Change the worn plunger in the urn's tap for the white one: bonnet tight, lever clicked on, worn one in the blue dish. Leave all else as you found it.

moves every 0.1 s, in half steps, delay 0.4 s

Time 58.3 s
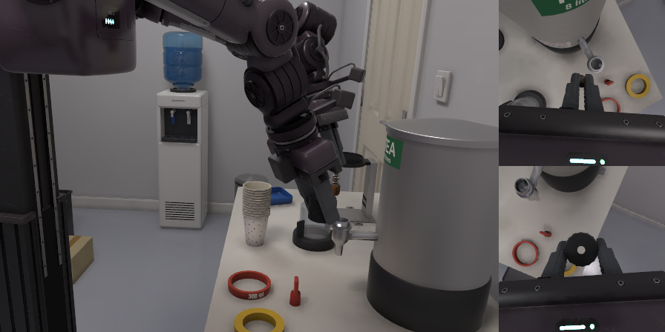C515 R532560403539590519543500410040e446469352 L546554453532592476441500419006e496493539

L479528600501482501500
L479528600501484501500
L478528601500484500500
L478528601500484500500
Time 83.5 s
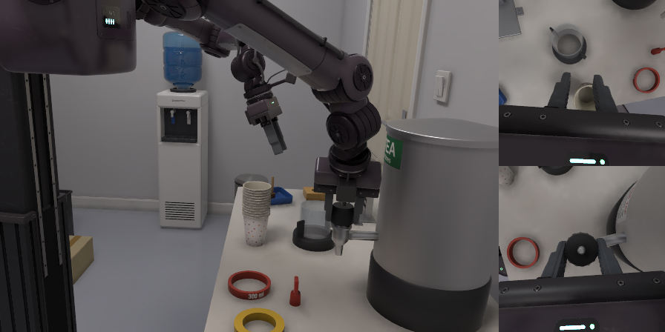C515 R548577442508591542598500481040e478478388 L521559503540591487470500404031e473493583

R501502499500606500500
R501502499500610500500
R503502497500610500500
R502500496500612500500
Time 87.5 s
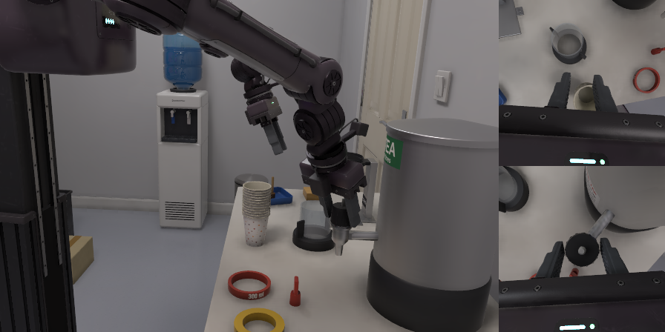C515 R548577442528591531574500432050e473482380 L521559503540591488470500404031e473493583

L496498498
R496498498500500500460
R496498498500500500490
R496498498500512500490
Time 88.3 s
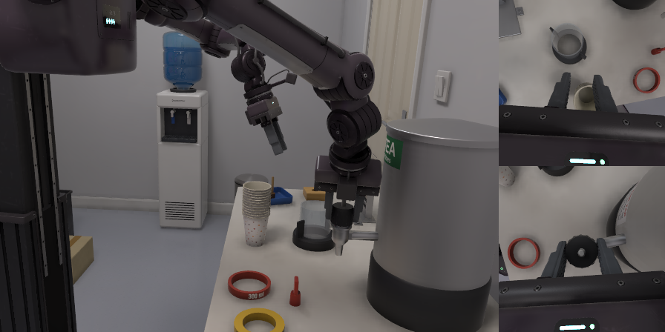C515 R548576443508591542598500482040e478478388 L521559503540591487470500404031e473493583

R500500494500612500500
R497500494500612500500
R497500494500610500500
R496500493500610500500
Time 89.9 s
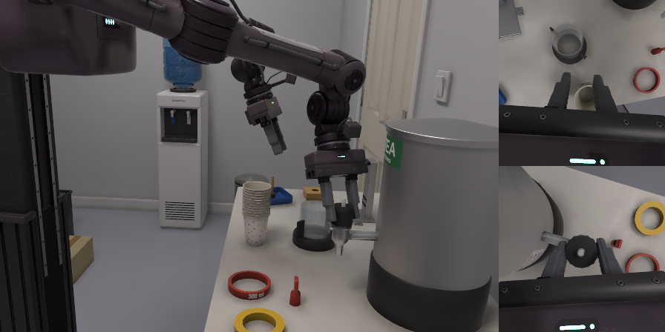C515 R548576440513590459405500470040e481492427 L521559503540591487470500404031e473493583

R494498497500500500500
hold
hold
hold
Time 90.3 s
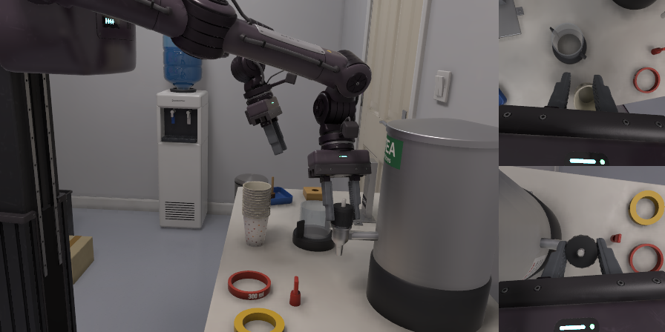C515 R548576440508590458402500481040e480491434 L521559503540591487470500404031e473493583

R494498497
hold
hold
hold
R494498497500500500510
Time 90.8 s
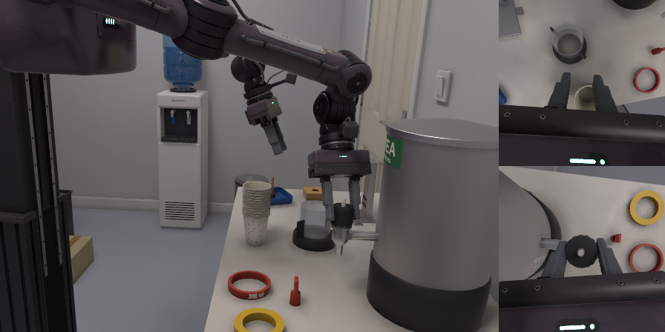C515 R548576440508590458402500481040e481491434 L521559503540591487470500404031e473493583

hold
hold
hold
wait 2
R494496497501496499500
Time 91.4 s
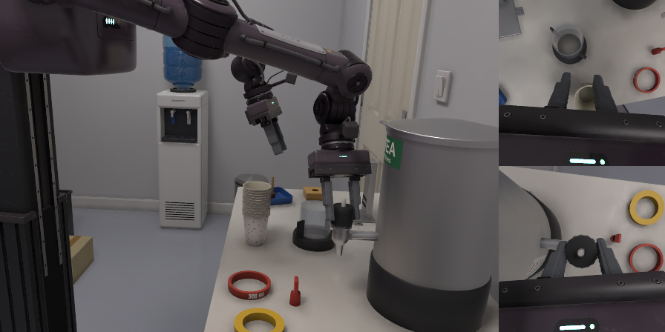C515 R548576440508590458402500481040e481491434 L521559503540591487470500404031e473493583

R496496498501480499500
R496498498500464500500
R496500498500456500500
R497500500501448501500
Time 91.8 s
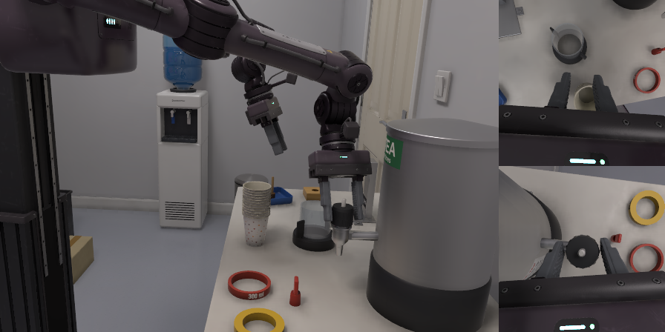C515 R548577440508590458402500481050e481491434 L521559503540591487470500404031e473493583

R499500501500432500500
R499498501500418500500
R499498501500406500500
R500498503501396499500
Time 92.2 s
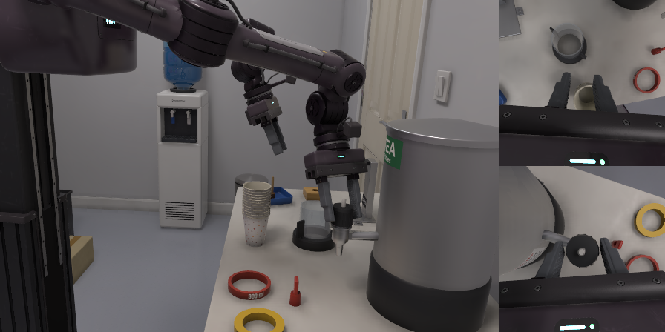C515 R548576440516590460407500463050e481494421 L521559503540591487470500404031e473493583

R498498504503390500500
R497498506501390501500
R498496507500388500500
R498496507501388499500
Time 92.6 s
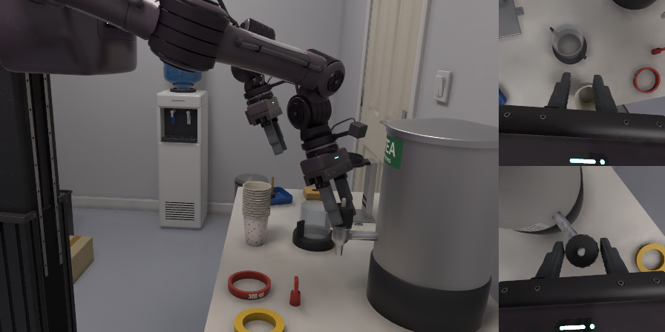C515 R549577441537590478449499414050e478494399 L521559503540591487470500404031e473493583

R497496506503390500500
R496498504503390500500e518468519
R497498503501400499500
R496496501501414499460
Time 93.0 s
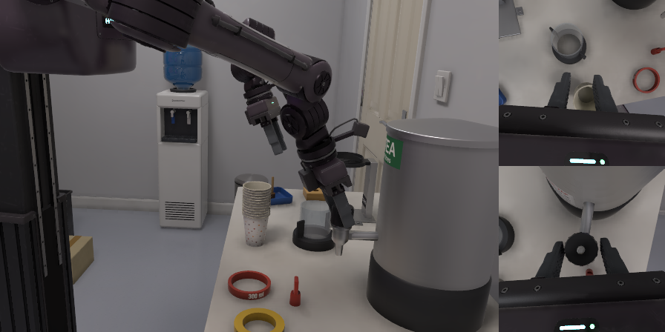C515 R548577442540591512531499405050e473487381 L521559502540591487470500404031e473493583

R494496503500444500460
R496496501500480500460
R494498500
hold
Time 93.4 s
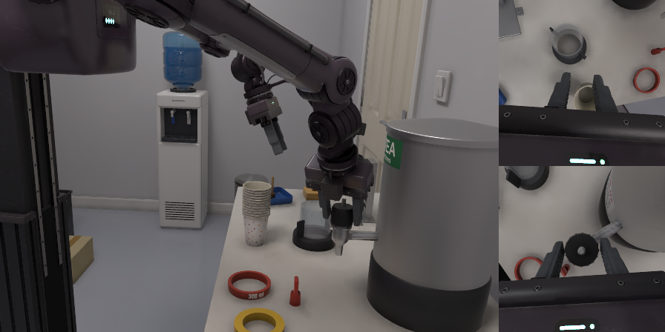C515 R548577442518591538591500458050e475480383 L521559502540591488470500404031e473493583

R496498498500500500490
R496498498500502500490
R497498497500528500490
R499500499500562500500
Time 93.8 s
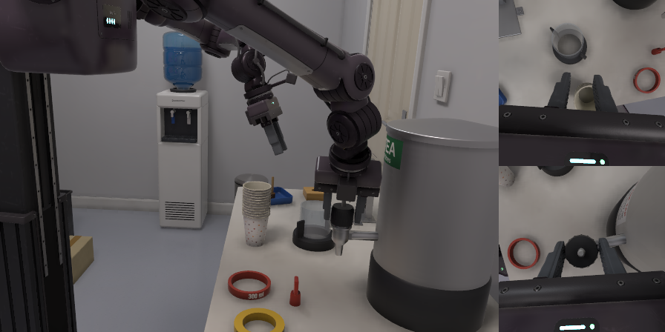C515 R548577443508590542598500481040e478478388 L521559503540591487470500404031e473493583

R500500497500588500500
R500500494500602500500
R500500494499608501500
R499500493499612501500
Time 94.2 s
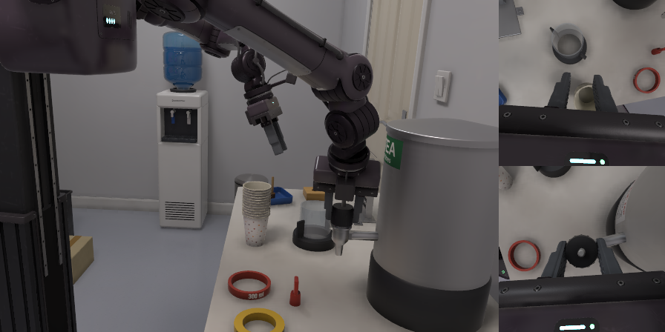C515 R548577443512590541596500473040e477479385 L521559503540591487470500404031e473493583

R497500494500612500500
R496500493500610500500
R496500493500610500500
R494500494500610500500e532526610
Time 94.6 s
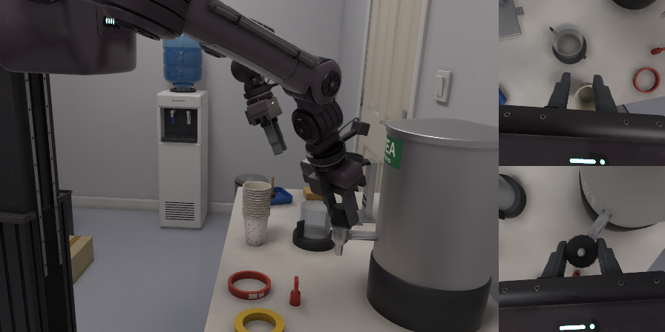C515 R549577442536591522552500414040e472485379 L521559503540591488470500404031e473493583

R494500494500602500500
R493500496500592500500
R494500497500582500500
R494500497500568500500
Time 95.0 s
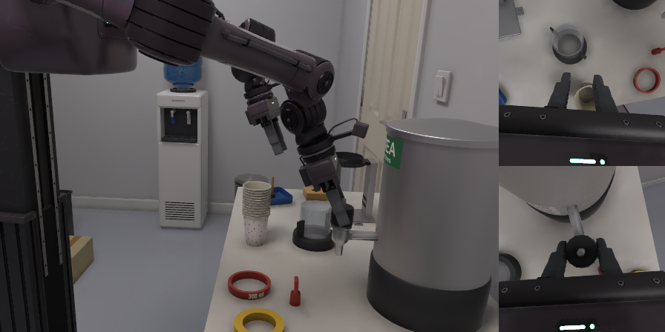C515 R549577441542590491479500402040e476493392 L521559503540591488470500404031e473493583

R496500498500554500500
R496500498500546500500e495480593
R494500500500530500500
R494500500500510500511
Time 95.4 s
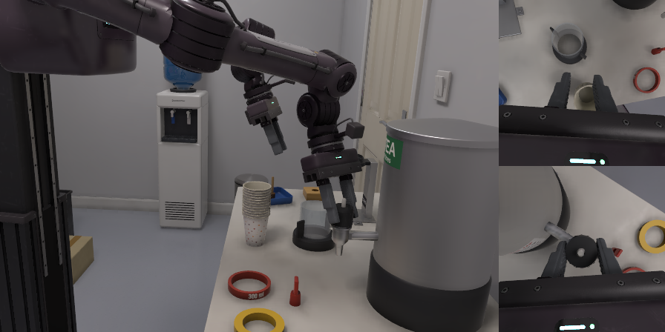C515 R548577440525590465418500443040e481495416 L521559503540591487470500404031e473493583

hold
hold
hold
hold
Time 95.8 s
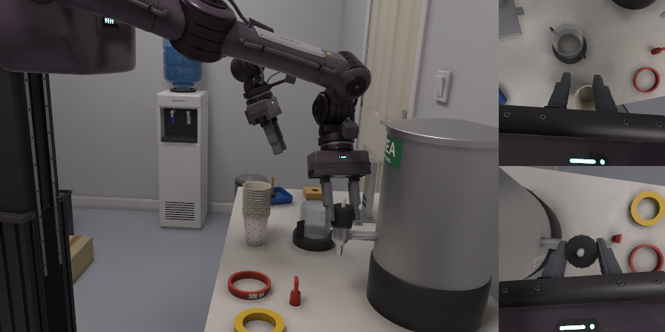C515 R548577440509590458402500480040e480491433 L521559503540591487470500404031e473493583

hold
R494496497500498500500
R496496496501482499500
R496496496501462499500
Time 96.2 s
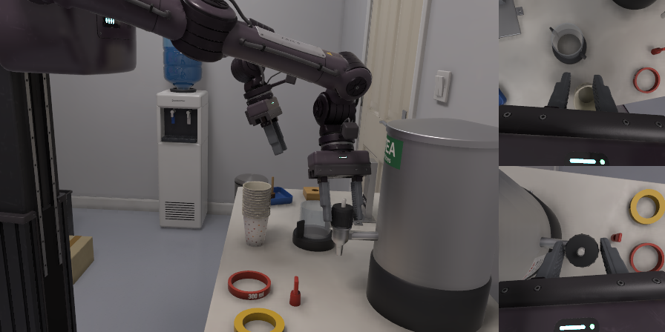C515 R548577440508590458402500482050e480492433 L521559503540591487470500404031e473493583

R494500494501454501500
R497500497501442501500
R499498501500426500500
R500496503500414500500
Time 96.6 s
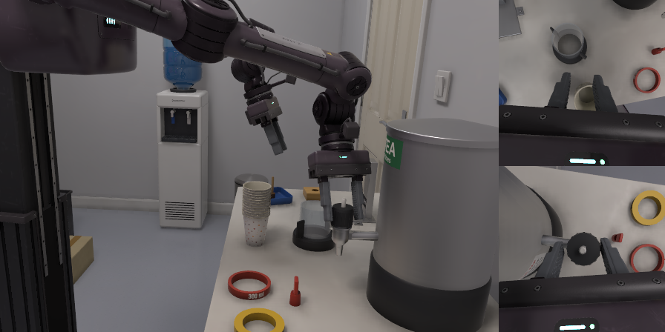C515 R548577441511590458403501476051e481493430 L521559503540591487470500404031e473493583

R500496503500402500500
R498498504501394499500
R497500506501390499500
R500498506501388499500
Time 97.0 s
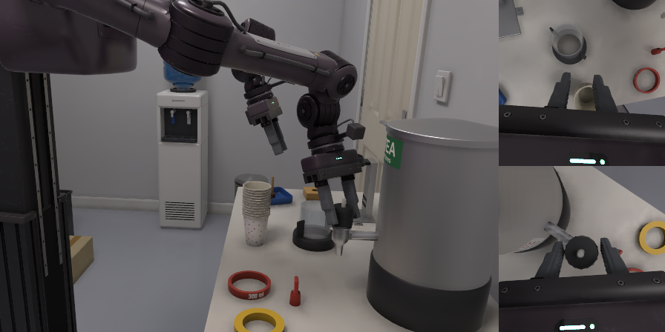C515 R548577440528590467424500435051e480496409 L521559503540591487470500404031e473493583

R498496507501388501500
R498496507501388501500
R500496506501390499500
R497496503501392499500
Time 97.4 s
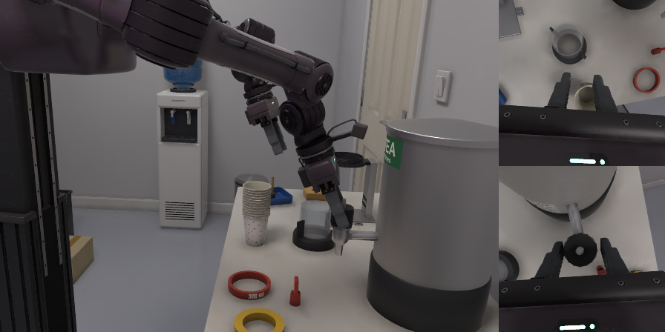C515 R548577441542590496493499400051e474492386 L521559503540591487470500404031e473493583

R494496503501402499500
R494496503503418500460
R494496503500452500460
R497496503500484500460
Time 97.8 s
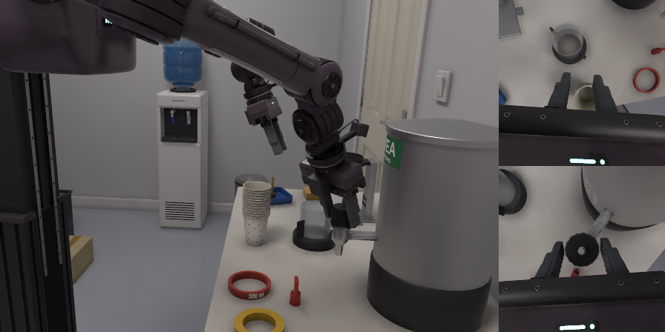C515 R548577442530591529571500429051e472485379 L521559503540591488470500404031e473493583

R494498500
hold
R497498497500502500460
R496498498500506500490
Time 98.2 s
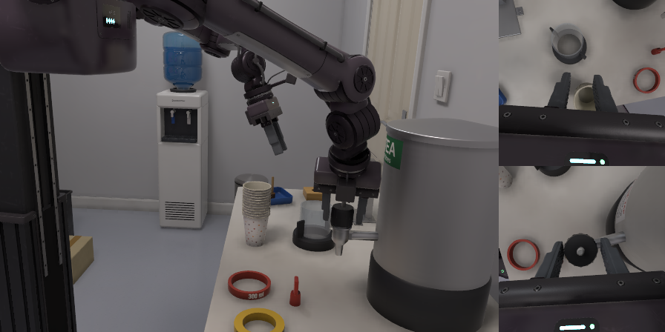C515 R548577443509591542598500481051e478480387 L521559503540591488470500404031e473493583

R497500497499534499490
R500500497500568500490
R499500496500592500500
R500500494500606500500e484524480
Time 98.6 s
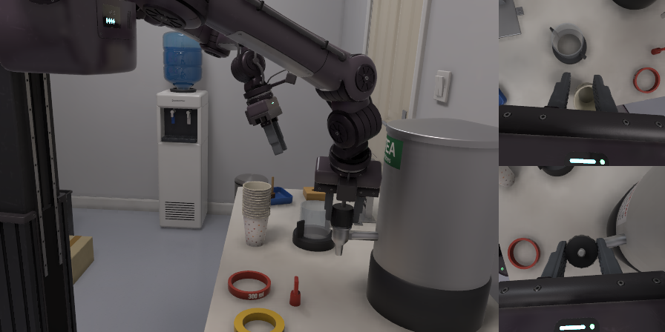C515 R548577443508591542598500481040e478480388 L521559503540591487470500404031e473493583

R500500494500610500500
R499500493500612500500
R496500493500612500500
R496500493500610500500
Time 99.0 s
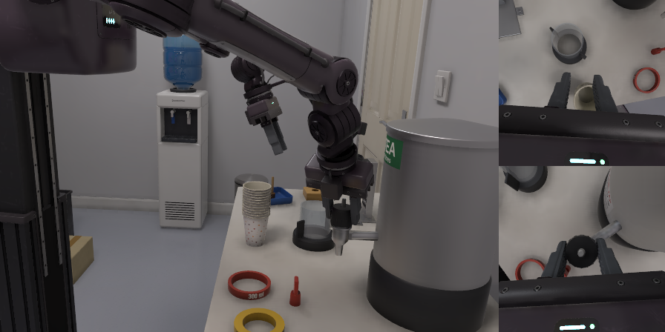C515 R548577443522591536585500448040e473485380 L521559503540591487470500404031e473493583

R496500493500612500500
R494500494500610500500
R493500496500602500500
R493500496500594500500
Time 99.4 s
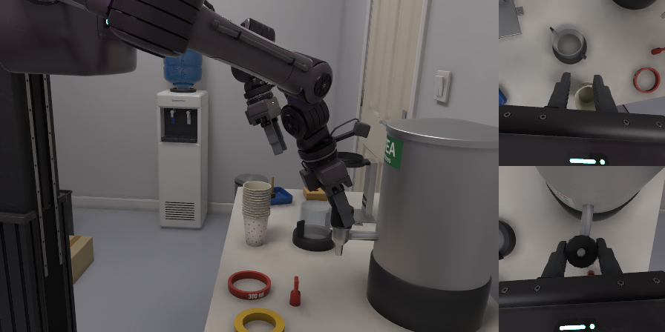C515 R549577442543590503507500400040e473490383 L521559503540591487470500404031e473493583

R494500497500582500500
R494500497500570500500
R496500498500560500500e500478602
R494500500500540500500
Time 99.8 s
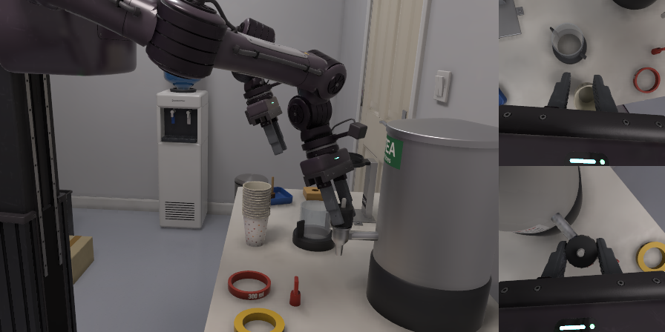C515 R549577440531590471432500427040e479497405 L521559503540591487470500404031e473493583

R494500500500516500500
hold
hold
R496498498
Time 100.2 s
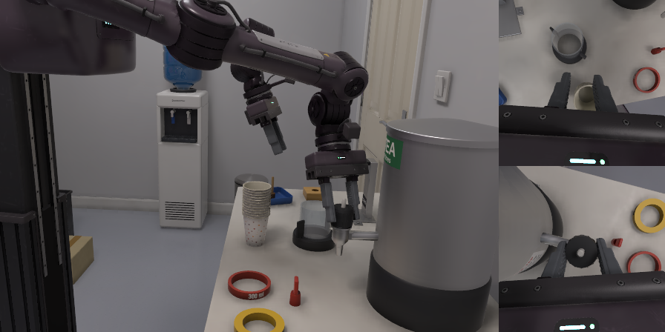C515 R548577440511590459403500474040e480494428 L521559503540591487470500404031e473493583

hold
R496498498
hold
hold
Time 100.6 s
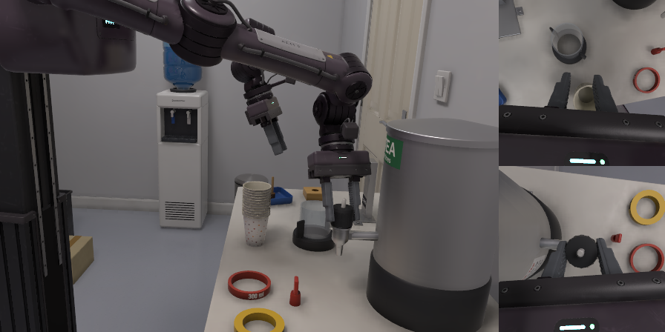C515 R548577440508590458402500481040e480493431 L521559503540591487470500404031e473493583

R494498497
hold
hold
hold
hold
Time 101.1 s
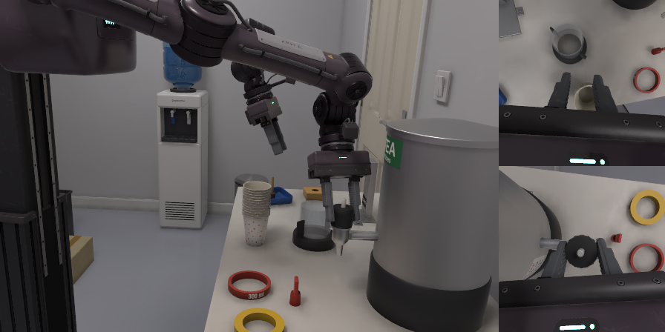C515 R548577440508590458402500481040e480493431 L521559503540591487470500404031e473493583

hold
hold
hold
R494498497500500500511
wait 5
R496496498500494500500
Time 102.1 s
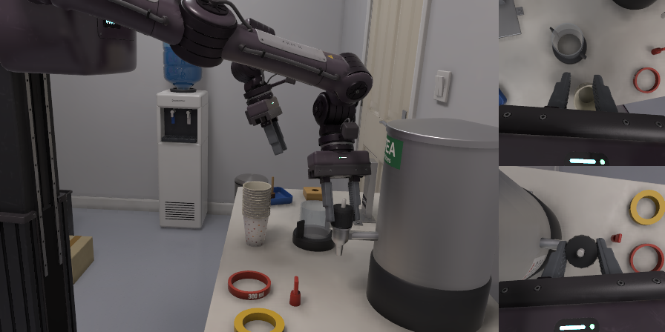C515 R548577440508590458402500481040e480493431 L521559503540591487470500404031e473493583

R497498500500470500500
R497500500500446500500
R499500499501430499500
R499500499501420501500
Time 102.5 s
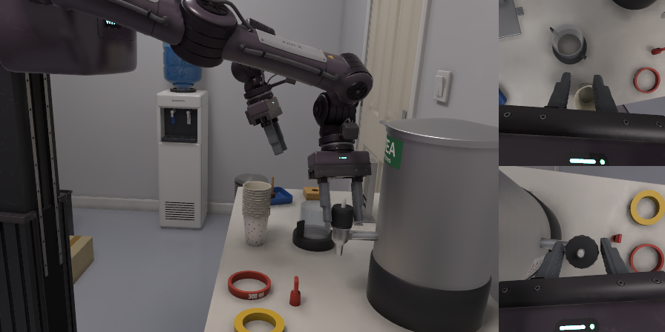C515 R548577440508590458402500481051e480493431 L521559503540591487470500404031e473493583

R499498501501412501500
R498498504501402499500
R500498506501392499500
R498496507500390500500
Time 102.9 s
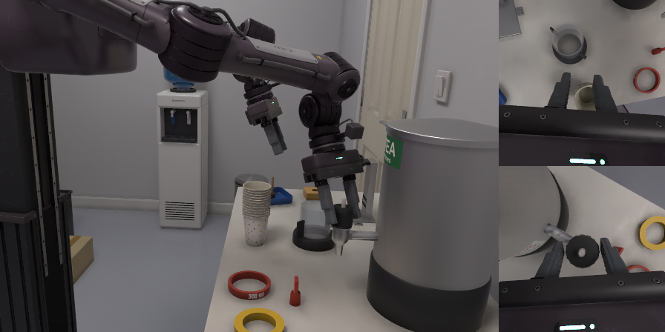C515 R548577440526590466420500440051e479498415 L521559503540591487470500404031e473493583

R498496507500388500500
R500496506503388500500
R498496504503388500500
R498496504501388499500
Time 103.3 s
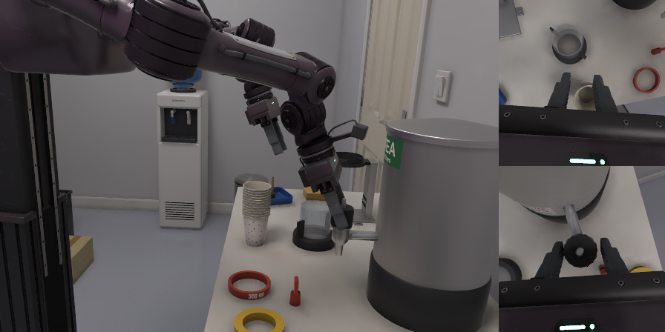C515 R548577441542591493484499401051e474497391 L521559503540591487470500404031e473493583

R497496506501392499500
R496496504501404499500
R494496503500422500460
R496496501500456500460
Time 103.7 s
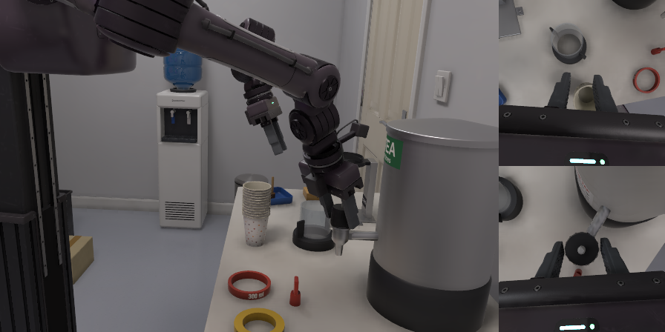C515 R548578442532591527565500424051e471489379 L521559503540591488470500404031e473493583

R496496501500486500460
hold
hold
R496498498500500500460
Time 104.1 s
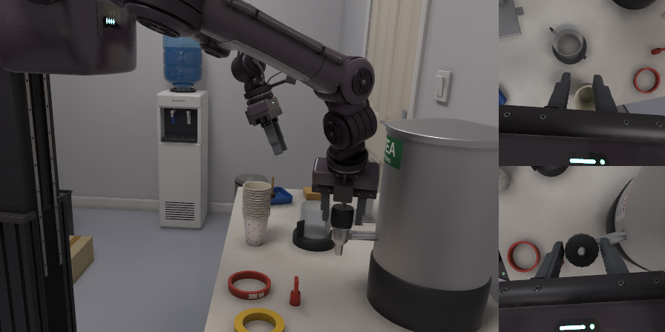C515 R548577443509591541598500479051e476483386 L521559503540591488470500404031e473493583

R496500498500508500500
R499500499500538500500
R500500497500572500500
R500500497500594500500
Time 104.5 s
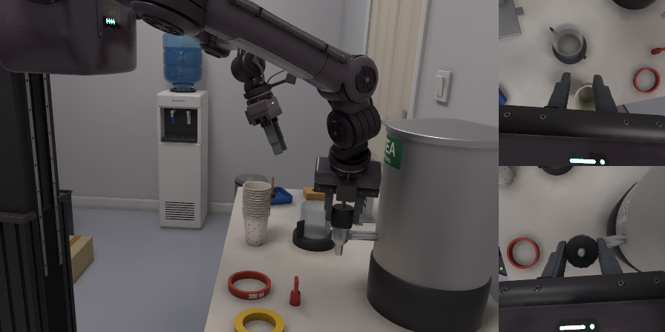C515 R548577443508591541598500482040e477483387 L521559503540591487470500404031e473493583

R500500494500606500500
R500500494500610500500
R499500493500610500500
R497500494500610500500
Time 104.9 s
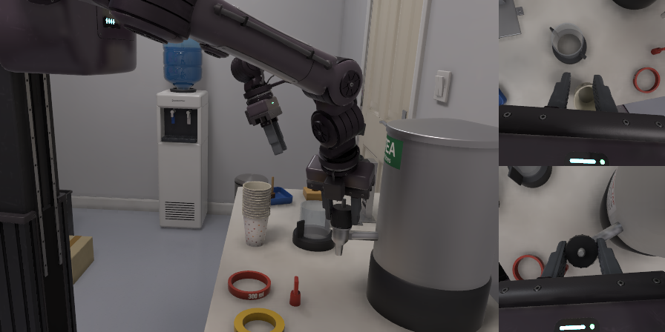C515 R548577443523591535584500446040e474485382 L521559503540591487470500404031e473493583

R496500493500612500500
R496500493501612499500
R494500494501608499500
R494500494500600500500
